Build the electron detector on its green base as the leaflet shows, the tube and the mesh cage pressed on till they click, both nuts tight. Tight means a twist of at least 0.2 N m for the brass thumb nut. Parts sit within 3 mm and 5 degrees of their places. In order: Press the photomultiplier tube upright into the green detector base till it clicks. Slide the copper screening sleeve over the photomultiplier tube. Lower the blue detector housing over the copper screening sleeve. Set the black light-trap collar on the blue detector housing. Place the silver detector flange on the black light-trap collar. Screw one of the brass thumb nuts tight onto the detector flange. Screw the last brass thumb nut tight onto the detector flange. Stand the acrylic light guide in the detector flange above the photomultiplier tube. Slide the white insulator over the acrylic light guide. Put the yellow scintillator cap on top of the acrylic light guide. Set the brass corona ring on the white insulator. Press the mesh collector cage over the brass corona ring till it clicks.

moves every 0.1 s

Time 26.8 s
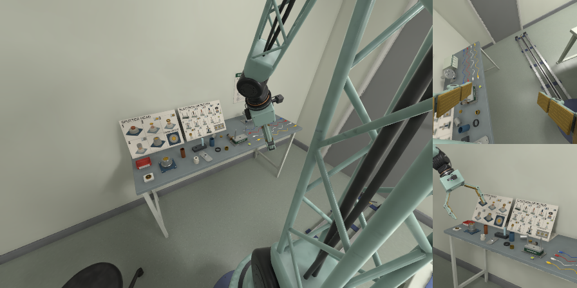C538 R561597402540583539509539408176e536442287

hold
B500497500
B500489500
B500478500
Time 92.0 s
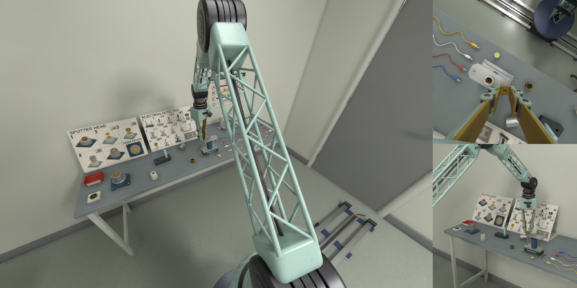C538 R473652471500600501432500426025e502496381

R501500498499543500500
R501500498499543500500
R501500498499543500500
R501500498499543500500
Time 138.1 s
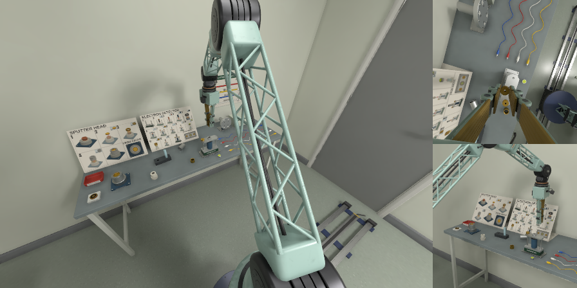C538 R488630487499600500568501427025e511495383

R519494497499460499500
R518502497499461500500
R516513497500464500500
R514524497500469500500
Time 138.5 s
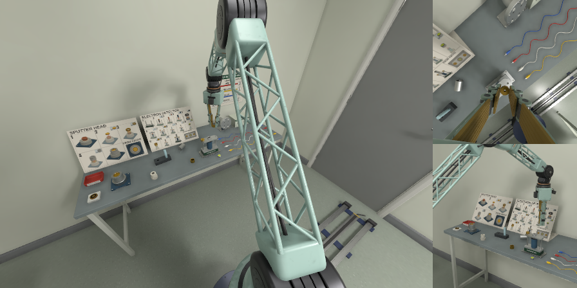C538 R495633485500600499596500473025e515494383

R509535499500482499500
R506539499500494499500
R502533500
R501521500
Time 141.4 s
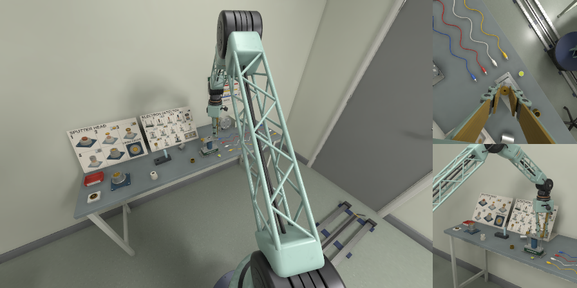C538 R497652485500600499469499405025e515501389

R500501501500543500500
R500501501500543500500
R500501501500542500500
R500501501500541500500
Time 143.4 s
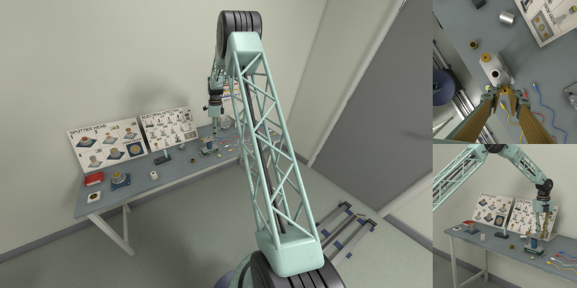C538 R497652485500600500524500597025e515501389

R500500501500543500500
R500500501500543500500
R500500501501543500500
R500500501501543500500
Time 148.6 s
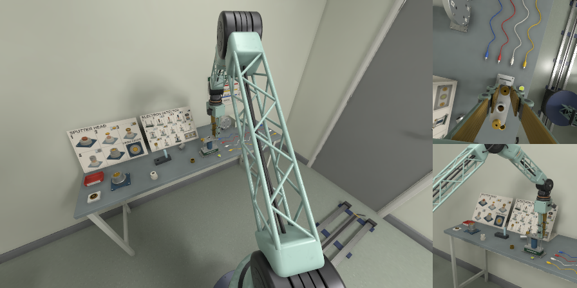C538 R497652485500600499563500423033e515501389

R500500500500459500500
R500500500500459500500
R500500500500458500500
R499500500500464500500
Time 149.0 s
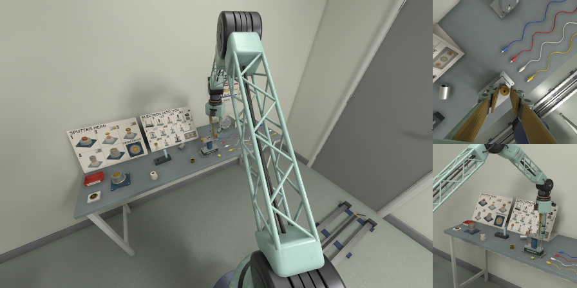C538 R497652485500600499596500473033e515501389

R500500500500479500500
hold
R500500500
R500500500500501501467
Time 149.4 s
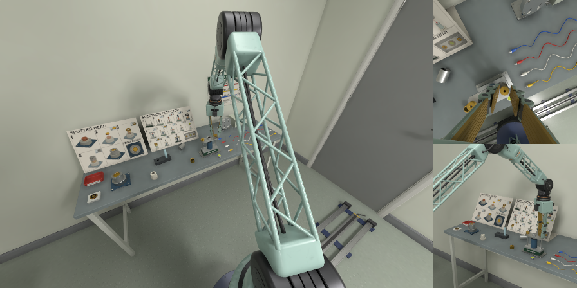C538 R497652485500600499600500491033e515501389

hold
R500500500500500500500
hold
hold
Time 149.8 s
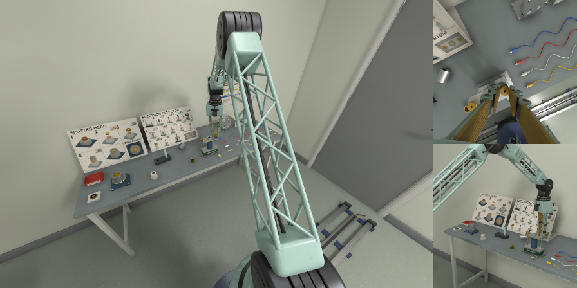C538 R497652485500600499600500491025e515501389

hold
R500500500500505500500
R500500500500520500500
R500500500500535500500
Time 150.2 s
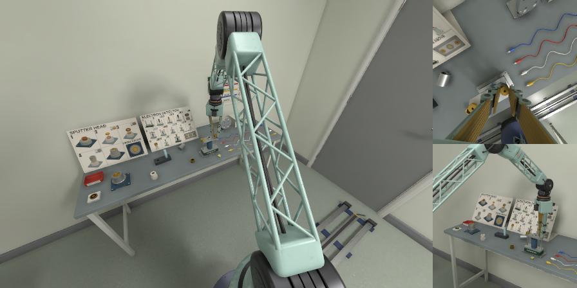C538 R497652485500600499598500479025e515501389

R500500500500541500500
R500500500500542500500
R500500500500541500500
R500500500500541500500
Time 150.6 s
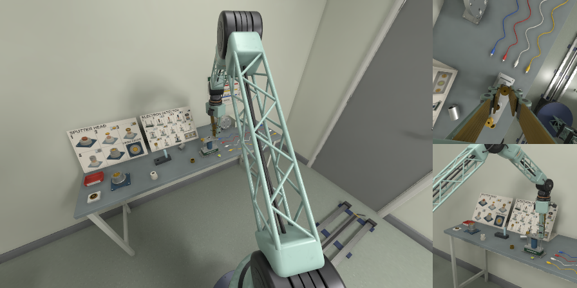C538 R497652485500600499569500427025e515501389

R500500501500541499500
R499500501500541499500
R499500501500542500500
R499500501500542500500
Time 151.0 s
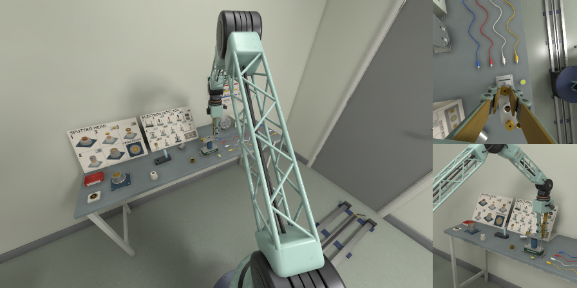C538 R497652485500600500515500401025e515501389

R499500501500542500500
R499499501500541500500
R499499501501541501500
R499499501501541500500
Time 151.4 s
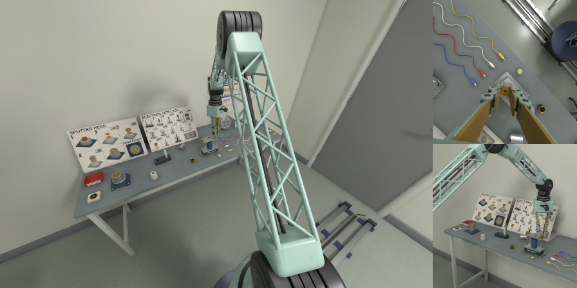C538 R497652485500600499455500411025e515501389

R499499502500541500500
R499499502500542500500
R500499502501542500500
R500499502501541500500
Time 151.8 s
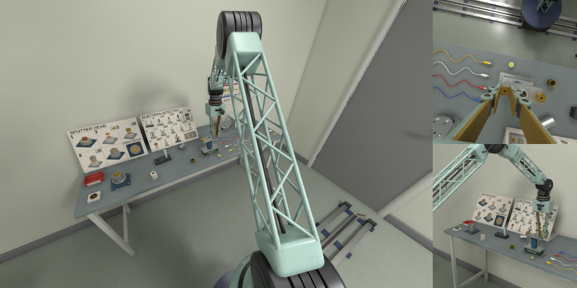C538 R497652485500600499412500453025e515501389

R500499502501541500500
R500499502501541500500
R500499502501542500500
R500499502500542500500
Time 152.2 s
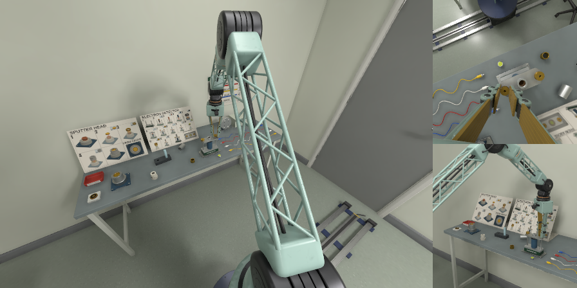C538 R497652485500600499401500512025e515501389

R500499502501541500500
R500499502501541499500
R500499502501541499500
R501499502500542500500
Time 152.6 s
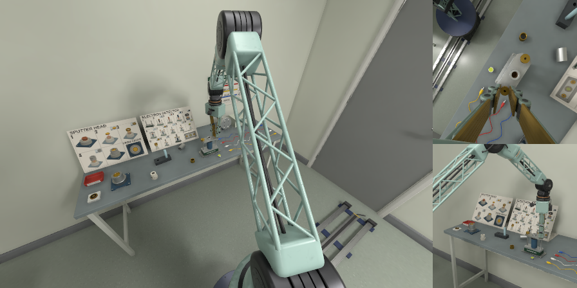C538 R497652485500600500425501566025e515501389

R501499502500542500500
R501499502500541500500
R501499501501541499500
R501499501501541499500
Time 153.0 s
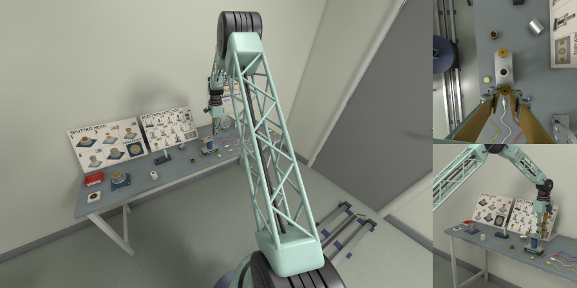C538 R497652485500600499477501597025e515501389

R501499501500541499500
R501499501500542500500
R501499501500542500500
R501499501500542500500
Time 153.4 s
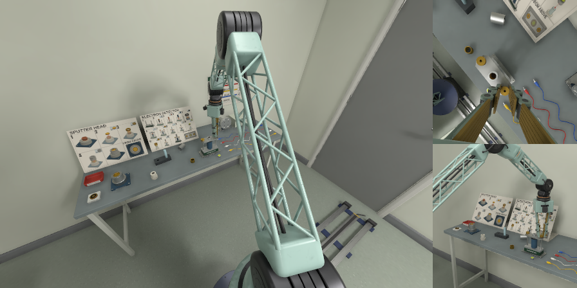C538 R497652485500600499537501593025e515501390

R501499501500541499500
R501499501501541499500
R501499501500541500500
R501499501501534500500
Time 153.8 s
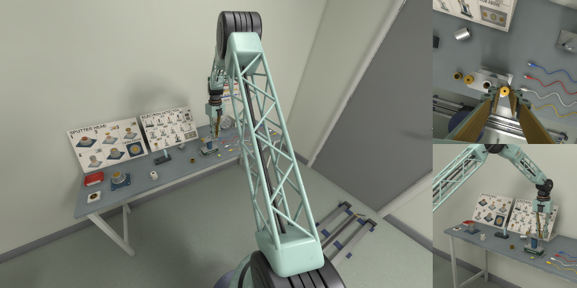C538 R497652485500600499583501555025e515501390

R501499500500518500500
hold
hold
R500500500500500500500
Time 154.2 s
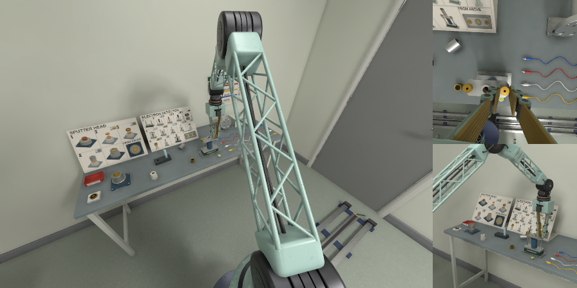C538 R497652485500600499591501541025e515501389

hold
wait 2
R500500500500500500510
R500500500500500500508
hold
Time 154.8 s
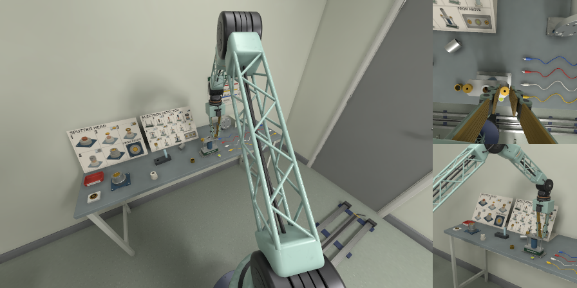C538 R497652485500600499591501541032e515501389

hold
R500500500500499500500
R500500500500487500500
R500499500500471500500
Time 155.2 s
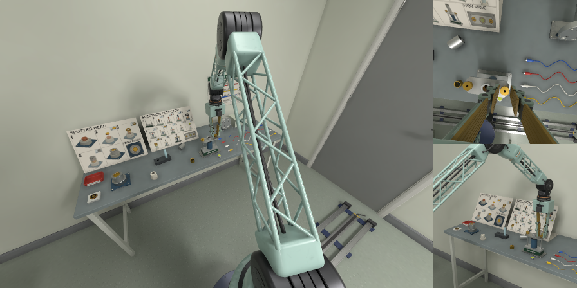C538 R497652485500600499585501552033e515501389

R500499500500461500500
R500499500500459500500
R500500500500459500500
R500500500500458500500
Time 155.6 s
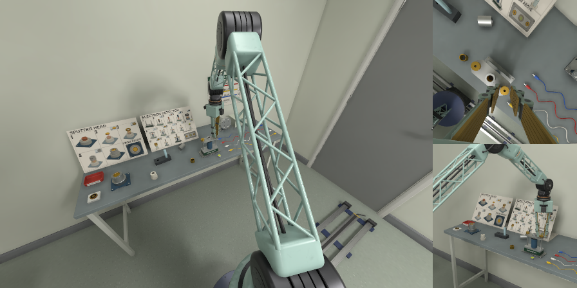C538 R497652485500600499541501591033e515501389

R500500500500458500500
R500500501500459500500
R500500500500459500500
R500500500500459501500
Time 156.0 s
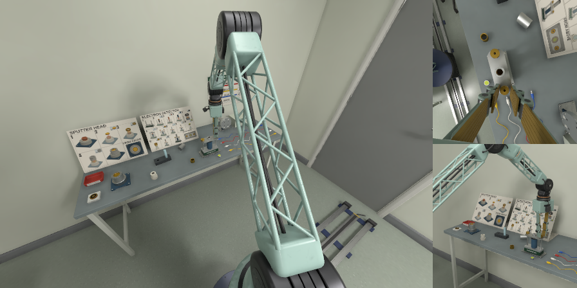C538 R497652485500600500481501598033e515501389

R500500500500459501500
R500500500500458500500
R500500500500458500500
R500500500500459500500
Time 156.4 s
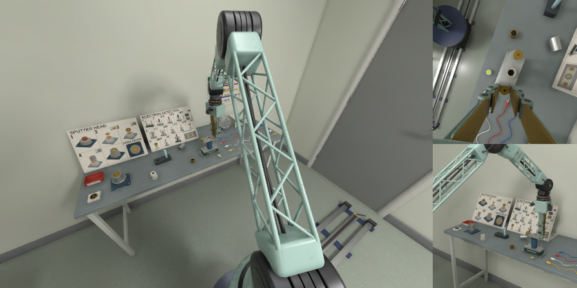C538 R497652485500600500428500569033e515501389

R501500500500459500500
R500500500500459500500
R500500500500459500500
R500500500500459500500
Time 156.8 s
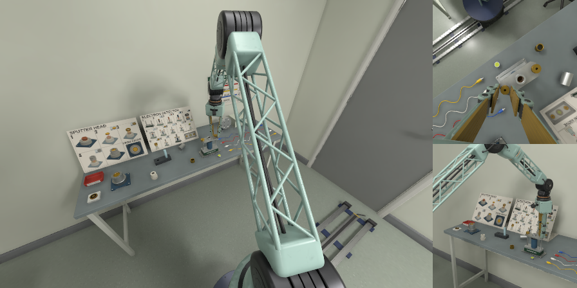C538 R497652485500600500401500516033e515501389

R500500500500459500500
R500500500500459500500
R500500500500459500500
R500500500500459500500
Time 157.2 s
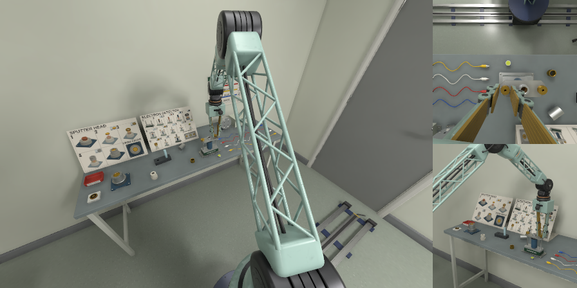C538 R497652485500600500410500457033e515501389

R500500500500458500500
R500500500500458500500
R500500500500459500500
R500500500500459500500
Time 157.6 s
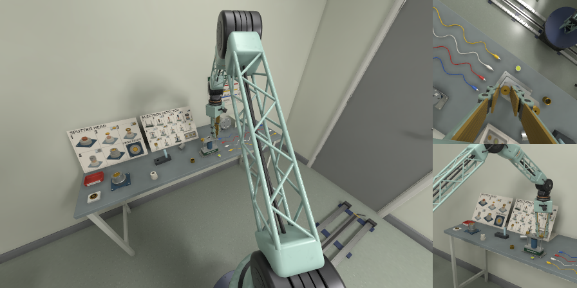C538 R497652485500600500451500413033e515501389

R500500500500459500500
R500500500500459500500
R500500500500459500500
R500500500500459500500
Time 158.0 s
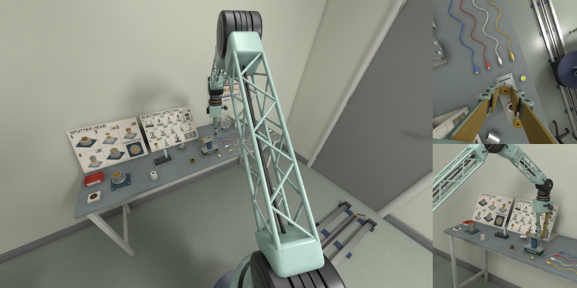C538 R497652485500600500510500400033e515501389

R500500500500458500500
R500500499500458500500
R500500500500459500500
R500500500499459500500
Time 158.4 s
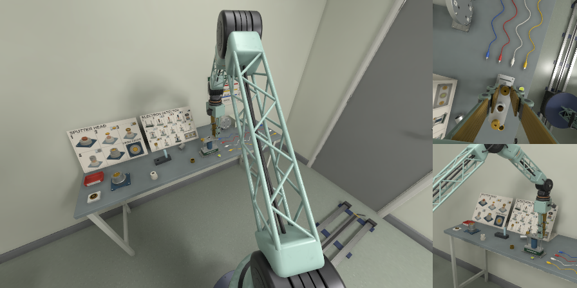C538 R497652485500600500565500424033e515501389

R500500500499459500500
R500500500500459501500
R500500500500459501500
R500500500500460500500
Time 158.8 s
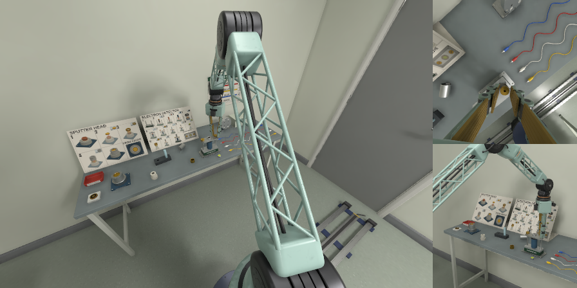C538 R497652485500600499597500475033e515501389

R500500500500474500500
R500499500500490500500
hold
R500501501500500500467
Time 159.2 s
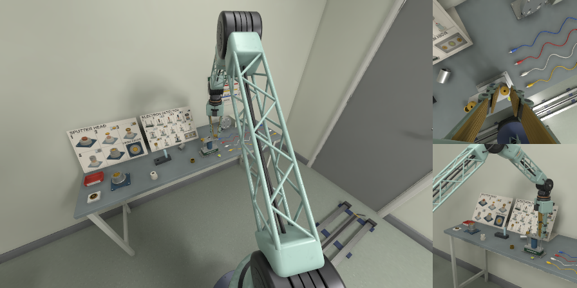C538 R497652485500600499600500491033e515501389

R500500500
R500500500
hold
hold
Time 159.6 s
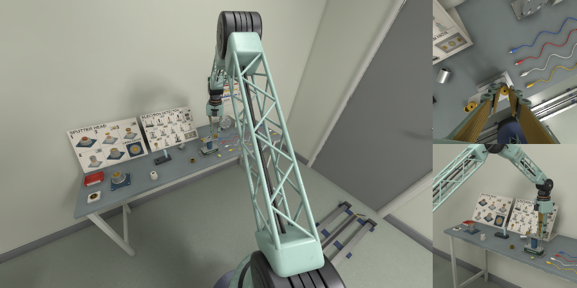C538 R497652485500600499600500491025e515501389

hold
R500500500500502500500
R500500500500516500500
R500500500500532500500
R500500500500540500500
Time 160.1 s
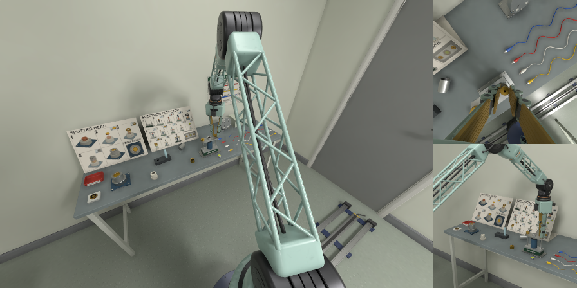C538 R497652485500600499595500468025e515501389

R500500500500541500500
R500500500500541500500
R500500500500541500500
R500500500500541499500
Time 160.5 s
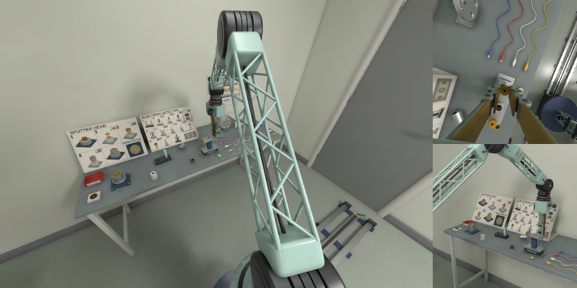C538 R497652485499600500560500420025e515501389

R499500500500541499500
R499500501500541500500
R499500501500542501500
R499500501500542500500
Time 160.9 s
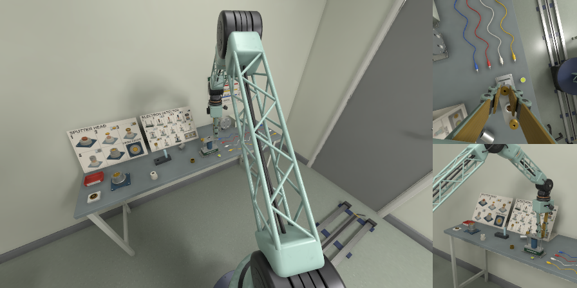C538 R497652485500600500503500400025e515501389

R499500501500541500500
R499500501500541500500
R499500501500541501500
R499500502500542500500
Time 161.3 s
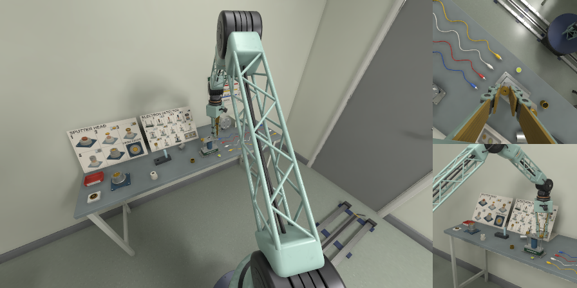C538 R497652485500600499446500416025e515501389

R499500502501542500500
R499500502501541500500
R499500502501541500500
R500500502501541500500
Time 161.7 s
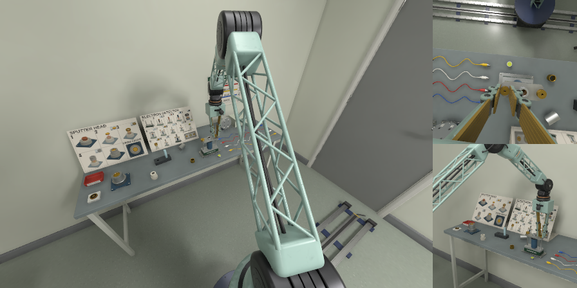C538 R497652485500600499407500462025e515501389

R500500502501541500500
R500500502501542500500
R500500502500542500500
R500499502500541500500
